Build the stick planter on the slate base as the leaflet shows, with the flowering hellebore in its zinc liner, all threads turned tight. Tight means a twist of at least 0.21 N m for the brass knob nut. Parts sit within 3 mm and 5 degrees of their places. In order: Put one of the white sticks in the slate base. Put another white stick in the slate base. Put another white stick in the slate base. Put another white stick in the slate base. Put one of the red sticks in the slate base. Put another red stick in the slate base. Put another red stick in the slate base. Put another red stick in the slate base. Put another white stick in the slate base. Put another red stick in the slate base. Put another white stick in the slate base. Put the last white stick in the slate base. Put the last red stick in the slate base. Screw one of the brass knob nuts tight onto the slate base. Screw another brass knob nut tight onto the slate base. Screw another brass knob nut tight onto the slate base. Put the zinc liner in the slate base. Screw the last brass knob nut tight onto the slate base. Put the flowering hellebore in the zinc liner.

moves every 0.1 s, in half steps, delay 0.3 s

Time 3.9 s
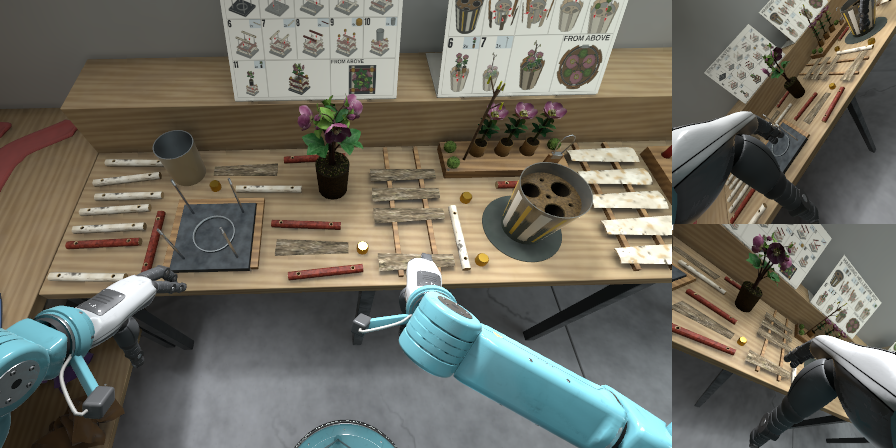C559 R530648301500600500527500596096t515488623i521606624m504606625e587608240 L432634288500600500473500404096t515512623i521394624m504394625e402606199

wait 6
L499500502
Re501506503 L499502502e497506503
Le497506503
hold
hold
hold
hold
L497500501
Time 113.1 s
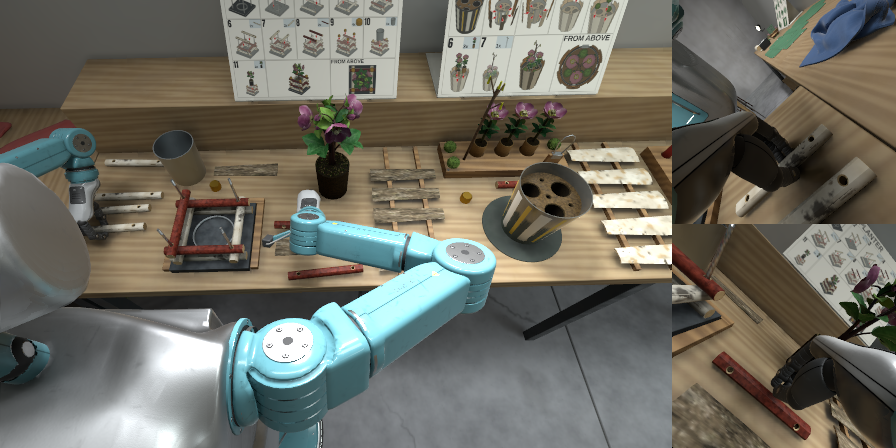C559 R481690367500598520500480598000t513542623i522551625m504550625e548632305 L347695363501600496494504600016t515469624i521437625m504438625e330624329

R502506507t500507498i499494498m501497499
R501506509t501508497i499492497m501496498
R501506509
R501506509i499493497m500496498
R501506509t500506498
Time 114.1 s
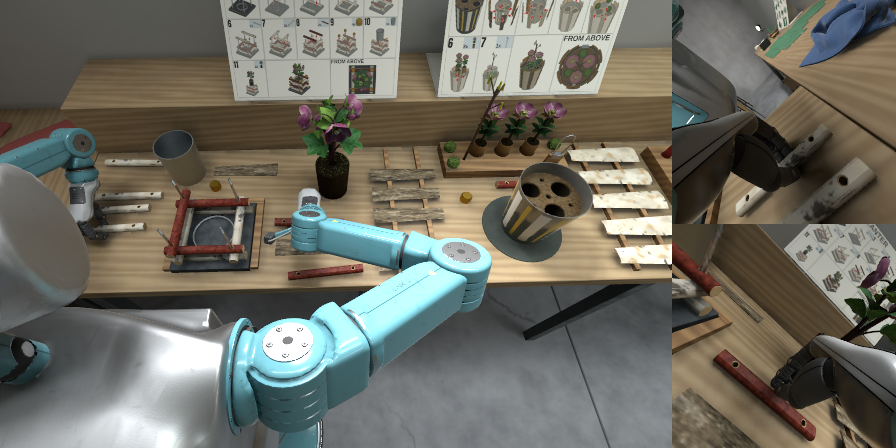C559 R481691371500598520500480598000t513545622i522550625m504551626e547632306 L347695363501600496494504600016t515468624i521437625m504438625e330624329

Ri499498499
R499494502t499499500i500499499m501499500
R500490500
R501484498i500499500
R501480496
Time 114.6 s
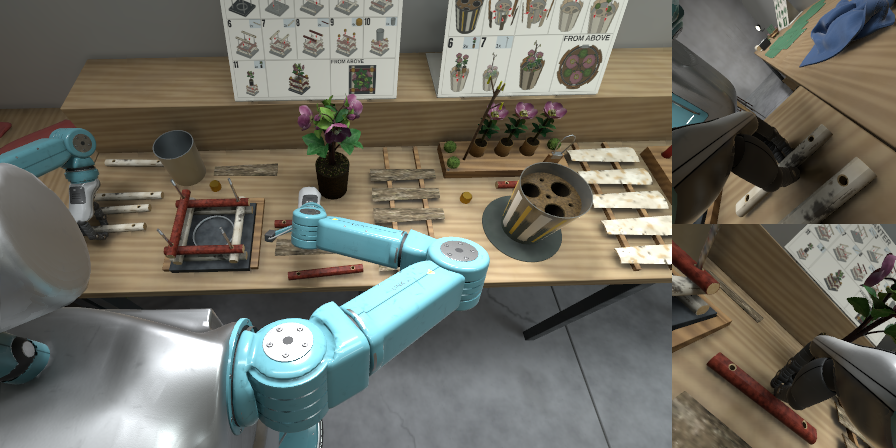C559 R482692372500598520500480598000t512542623i522549625m503550625e546633307 L347695364501600496494504600016t515468624i521437625m504438625e330624329

R499478496
R499480496i499498499
hold
Rt499501500
R500500500
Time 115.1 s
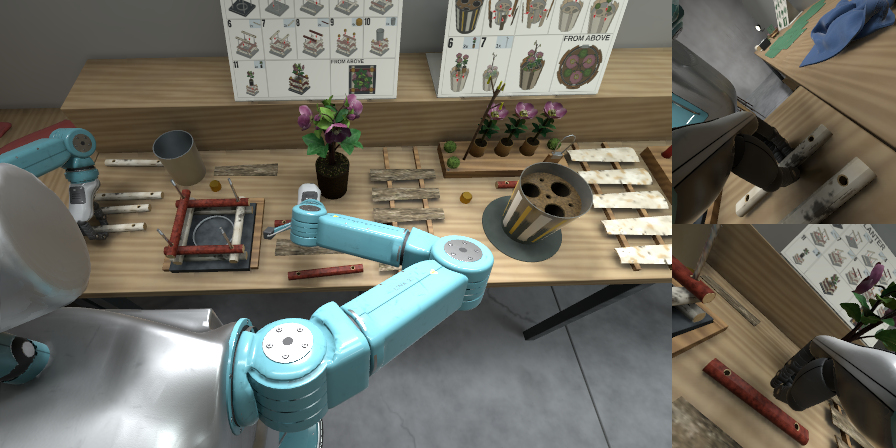C559 R481687371500598520500480598000t512542622i522550625m504550625e547631306 L347695364501600496494504600016t515468624i521437625m504438625e330624329

hold
hold
R491490497492498499500t499499500i499500500m500501499
R480482491482496498500t499492501i500507501m500507500
R476480490479496499500t499485501i500511500m500509499
R479482489481496500500t500484501i500516500m500515500
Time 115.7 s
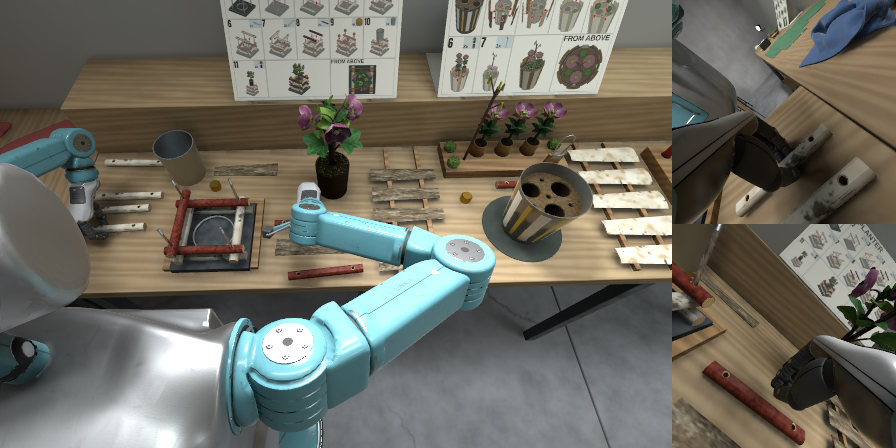C559 R481685371500598517500483598000t512542623i521550625m504551625e547630307 L347695363501600496494504600016t515469624i521437625m504438625e330624329

R487488494487498500500t501489501i500513500
Rt502495500
Rt502499500m500503500
hold
hold
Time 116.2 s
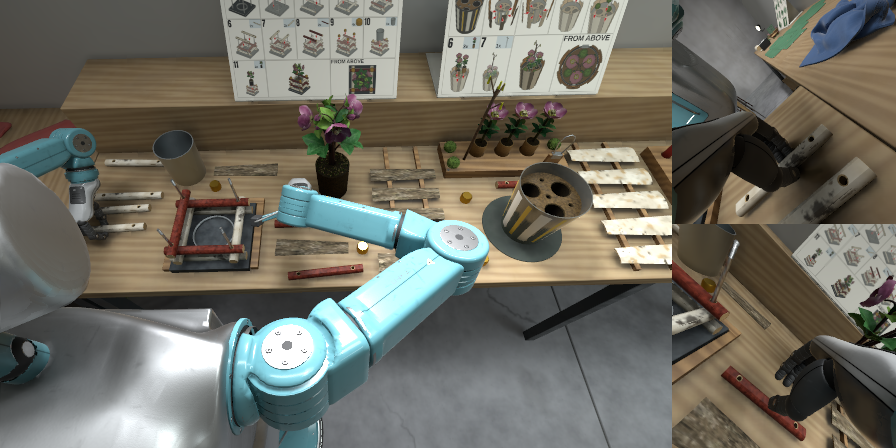C559 R476681368500600504497496600027t512525624i521567626m504567625e545628311 L347695364501600496494504600016t515468624i521437625m504438625e330624329

hold
Rt501500501
Rt502501501
R500504500
R502522501t501501500e497504501
R502540501e498510499
R500548500e496516499
R500546500t500504500i500496500m500498501
R500542500t500506500i500494500m500496501
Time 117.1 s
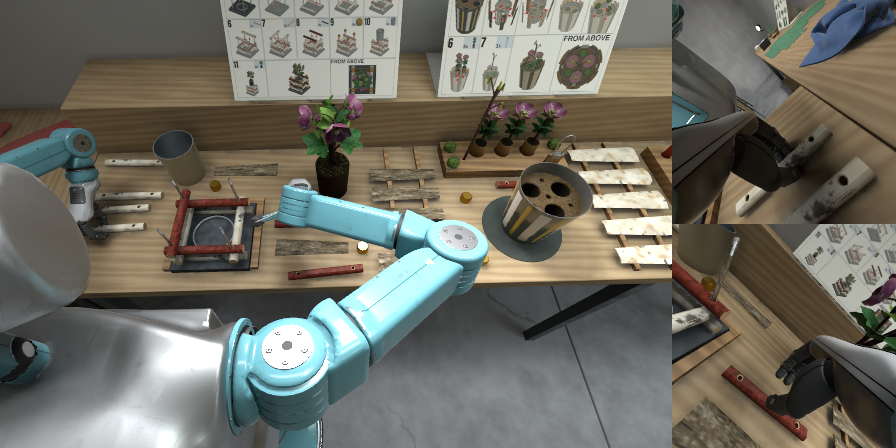C559 R477685368500600504497496600027t515526625i521567626m504568625e544629311 L347695363501600496494504600016t515469624i521437625m504438625e330625329

R500534500i500494500m500495500
R500520500t500505500i500494500m500494500
Rt500500499i500499500m500494500
Rt500503499i500497499m500499499
Rt501507498i500495498m500499498
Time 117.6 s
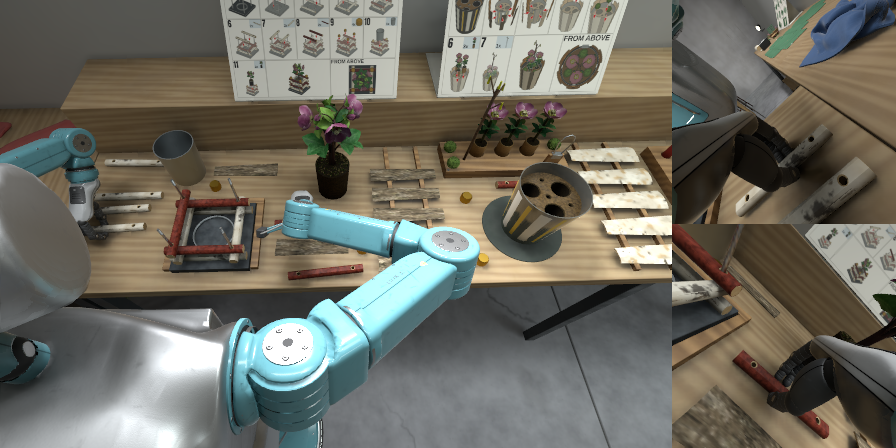C559 R477695368500600504497496600018t515530625i521563626m504564626e543633311 L347695364501600496494504600016t515469624i521437625m504438625e330625329

Rt501512497i499493498m500498498
Rt501513497i499492498
hold
Rm500497499
hold
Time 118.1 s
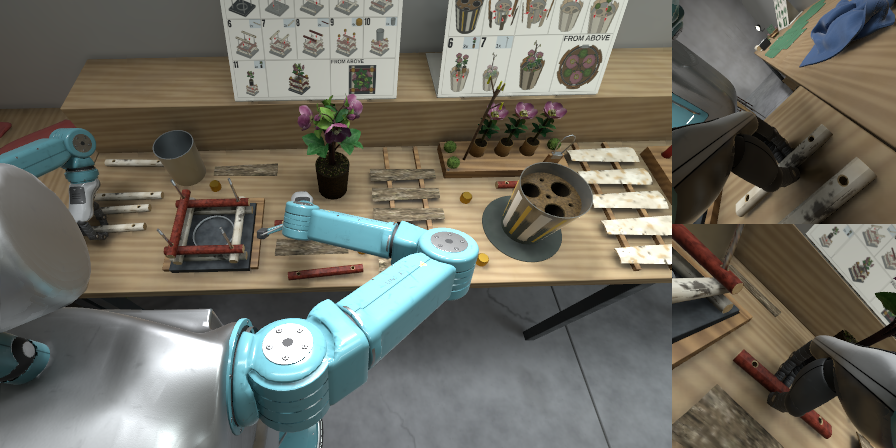C559 R477695368500600504497496600016t515530624i521561626m504562625e543633311 L347695363501600496494504600016t515469624i521437625m504438625e330625329

hold
R499476497500498500500
R498444493500494500500
R496406482500488500500
R493382470500482500500
R491370465498476499500e523434489
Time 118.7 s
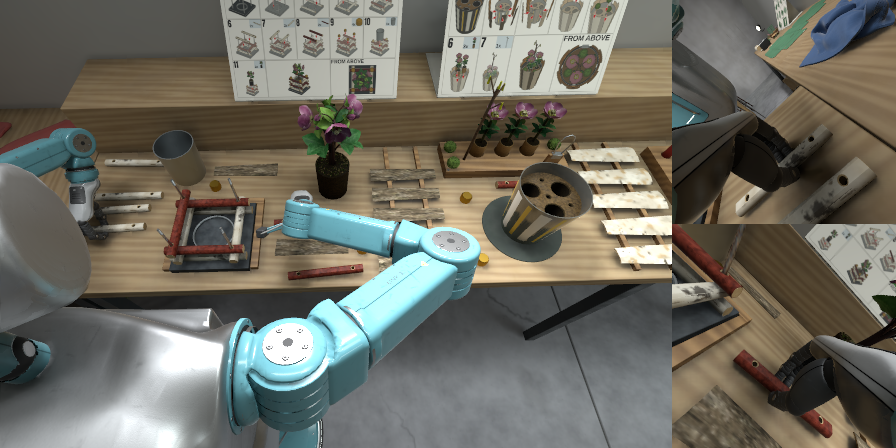C559 R477690368500600504495496600016t515531624i521561626m504562625e544631311 L347695364501600496494504600016t515468624i521437625m504438625e330625329

R489366463498474499500e521434488
R489364463500474500500e515436488
R490366461498476499500
R489364463498476499500
R488366462498474499500
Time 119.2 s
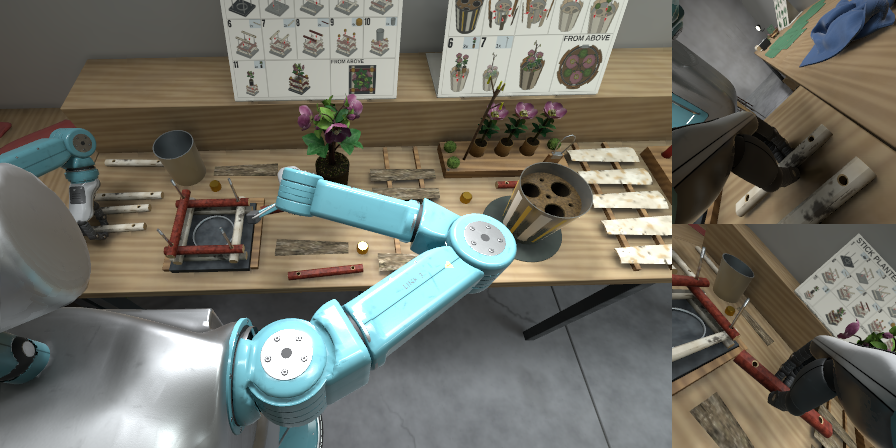C559 R474656359499600504475495597016t515531624i521561626m504562625e550615307 L347695364501600496494504600016t515469624i521437625m504438625e330625329

R482370460500466500500
R472382459500456500500
R455422464498440499500
R440468471498426499500e477490530
R430508483497420501500
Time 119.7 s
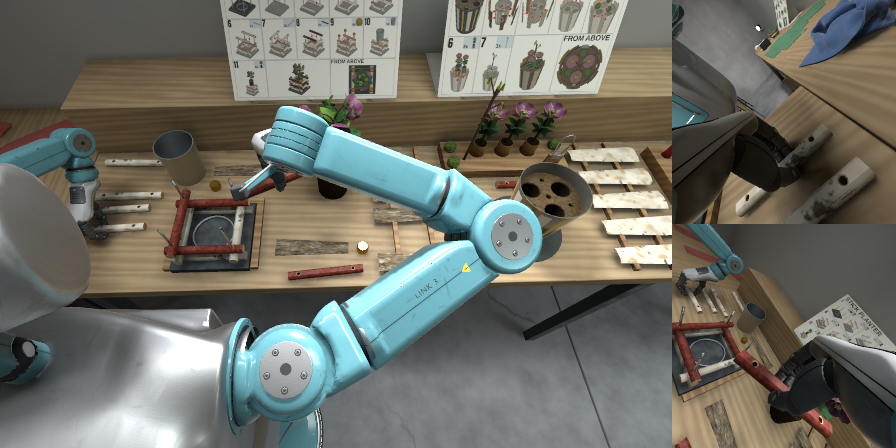C559 R471625349498600504452495588016t515531624i521561626m504562625e550604307 L347695364501600496494504600016t515469624i521437625m504438625e330624329

R426534494499422502500
R428570514499432502500
R434600533500444500500
R440612541500452500500
R444608540500458500500e449558540
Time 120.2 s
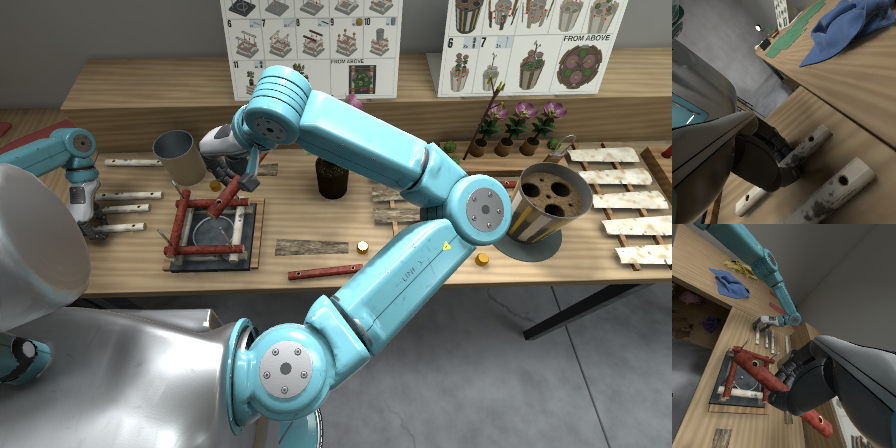C559 R452625345496600501406496534016t515531624i521561626m504562625e540606320 L347695363501600496494504600016t515468624i521437625m504438625e330624329

R456586531502466501500e457544528
R470558519502478501500e469530517
R486528510502490501500
R497508503
R500500500
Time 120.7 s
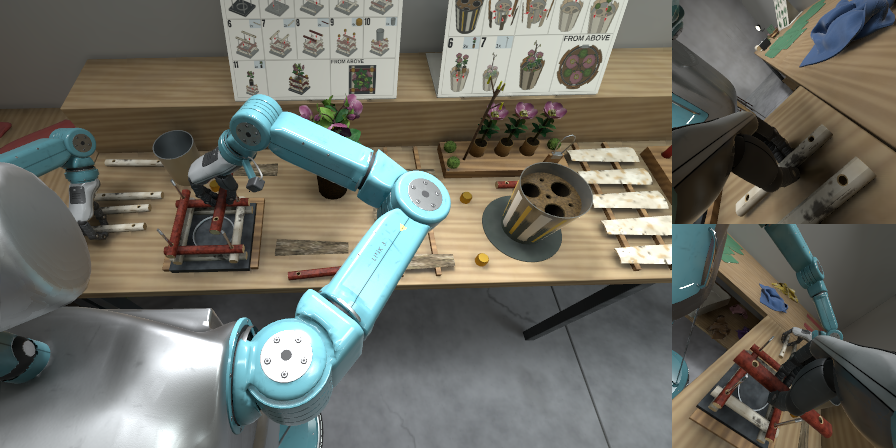C559 R439649353496600500400496500016t515531624i521561626m504562625e529619328 L347695364501600496494504600016t515469624i521437625m504438625e330624329

R500500500500500500500
hold
hold
hold
R500510500499500502500
R502520501
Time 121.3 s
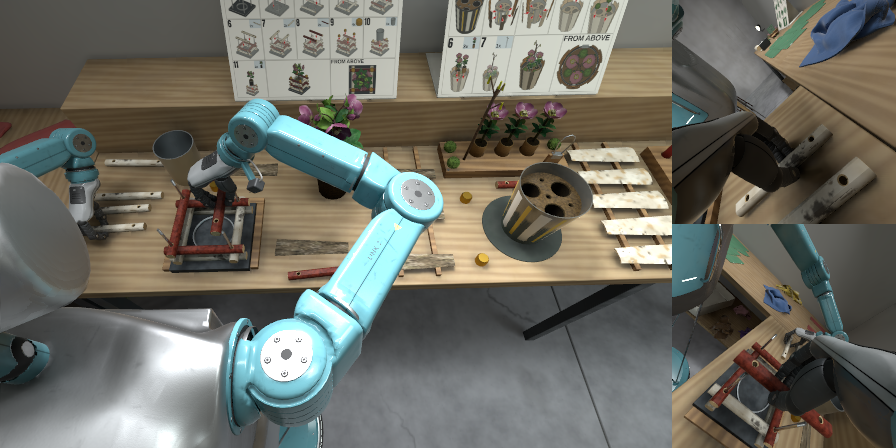C559 R438651354496600500400496498016t515531624i521561626m504562625e527621329 L347695364501600496494504600016t515469624i521437625m504438625e330624329

R502526501
R500526500
R498534499
R500546500
R500564500
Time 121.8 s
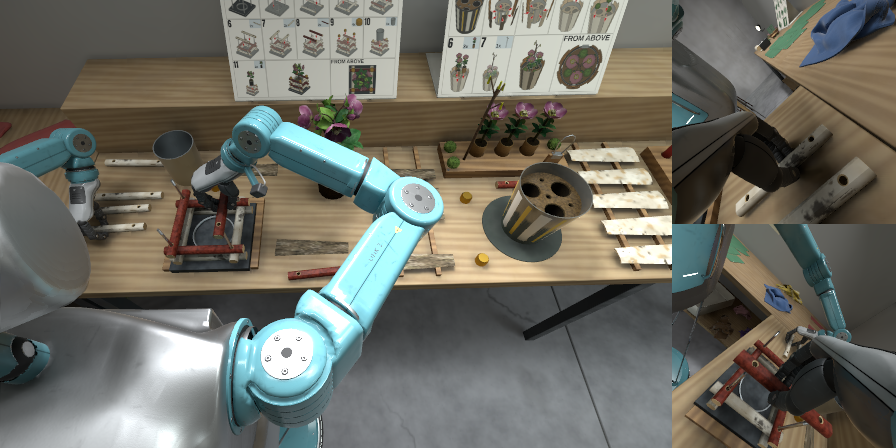C559 R438655354495600500400495498016t515531624i521562626m504562625e528623329 L347695364501600496494504600016t515469624i521437625m504438625e330624329

R500578500t501508498i500494498
R500570500t500503499i500498499m500499499
R500552500t500499500i500501500m500501500
R500528500t500499500i500501500m500502500
R501510498t500498500i500502500m500502500
